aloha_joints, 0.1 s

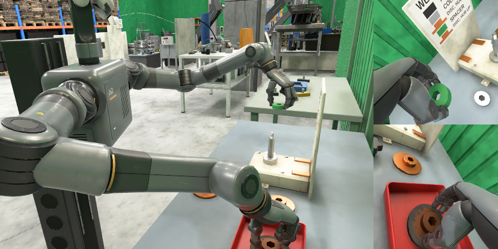R joints 36 92 -56 118 71 -32 20, 554 -323 37, 1 1 -100, 91 43 2, 54, tips 16 11 123, 27 81 125, 6 80 125, -13 41 61. L joints 57 51 -28 84 76 -78 -8, 692 228 202, -1 0 -100, -76 65 1, 42, tips 17 -16 123, 26 -75 125, 6 -75 124, -14 -43 56. Torso joints 583. Base. Camera 416 -822 501, -8 94 -34, 100 7 -4
[0.987, 0.898, -0.495, 1.467, 1.320, -1.366, -0.137, 0.44, 0.017, -0.016, 0.123, 0.026, -0.075, 0.125, 0.006, -0.075, 0.124, -0.014, -0.043, 0.056, 0.621, 1.614, -0.971, 2.057, 1.239, -0.555, 0.355, 0.56, 0.016, 0.011, 0.123, 0.027, 0.081, 0.125, 0.006, 0.080, 0.125, -0.013, 0.041, 0.061, 0.583, 0.000, 0.000, 0.000]

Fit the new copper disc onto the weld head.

[0.987, 0.899, -0.494, 1.467, 1.321, -1.366, -0.136, 0.29, 0.022, -0.055, 0.110, 0.025, -0.056, 0.120, 0.006, -0.054, 0.117, -0.013, -0.043, 0.056, 0.661, 1.671, -0.934, 2.105, 1.350, -0.597, 0.299, 0.58, 0.016, 0.011, 0.123, 0.027, 0.083, 0.125, 0.006, 0.082, 0.125, -0.013, 0.040, 0.066, 0.583, 0.000, 0.000, 0.000]
